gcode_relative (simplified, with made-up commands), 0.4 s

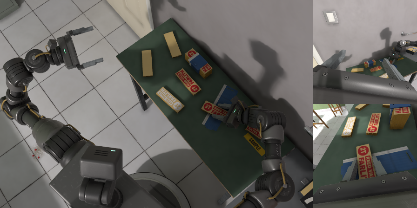R 591 -16 25, -13 76 -64, 99 16 0, 44. L 402 426 379, 86 -51 -7, -51 -81 -30, 110. Base. Camera 123 -219 1400, 22 29 -93, 65 -76 -9

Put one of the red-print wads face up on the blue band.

T1 G91 G1 X0.5 Y0.2 Z-2.5 A0.0 B0.0 C0.0 S38.4
